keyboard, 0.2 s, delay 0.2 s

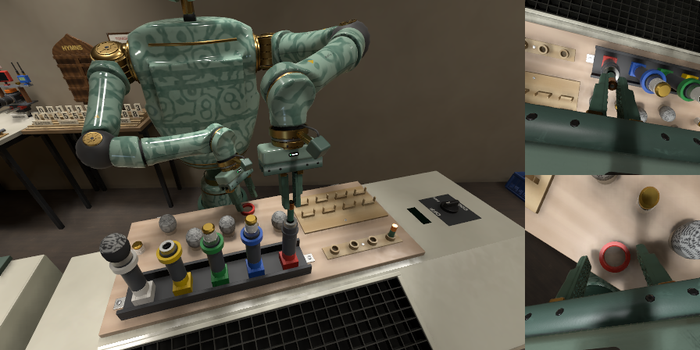R -67 487 552, 31 93 -20, -53 0 -85, 64. L 46 318 356, 4 98 -21, -97 -1 -23, 13. Base. Camera 523, -2 58 82, 100 4 0

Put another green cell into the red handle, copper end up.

L> f5 x12
